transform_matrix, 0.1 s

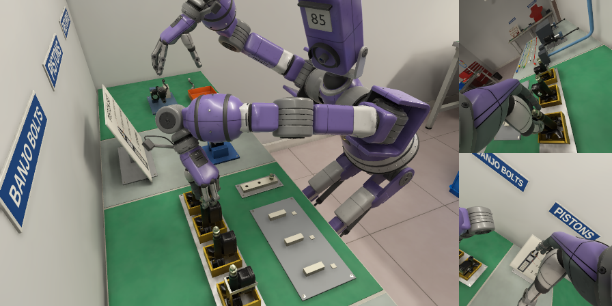R 586 -121 1182, 0 0 -100, 100 0 0, 96, tips 15 -12 123, 21 106 124, 4 106 125, -13 107 122. L 625 171 932, 0 0 -100, 39 -92 0, 21, tips 15 -28 125, 24 -65 126, 6 -64 126, -10 -40 66. Base. Camera 733 726 1491, -26 -76 -59, -94 35 -4
right matrix: 0.000 1.000 0.001 0.586 1.000 0.000 0.000 -0.121 0.000 0.001 -1.000 1.182; gripper: 0.096; thumb: 0.015 -0.012 0.123; index: 0.021 0.106 0.124; middle: 0.004 0.106 0.125; ring: -0.013 0.107 0.122
left matrix: 0.920 0.391 -0.002 0.625 0.391 -0.920 -0.002 0.171 -0.002 0.001 -1.000 0.932; gripper: 0.021; thumb: 0.015 -0.028 0.125; index: 0.024 -0.065 0.126; middle: 0.006 -0.064 0.126; ring: -0.010 -0.040 0.066
base: 0.000 0.000 0.000

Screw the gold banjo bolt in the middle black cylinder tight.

left matrix: 0.929 0.370 -0.002 0.625 0.370 -0.929 -0.002 0.171 -0.002 0.001 -1.000 0.932; gripper: 0.011; thumb: 0.015 -0.034 0.125; index: 0.024 -0.059 0.126; middle: 0.006 -0.059 0.126
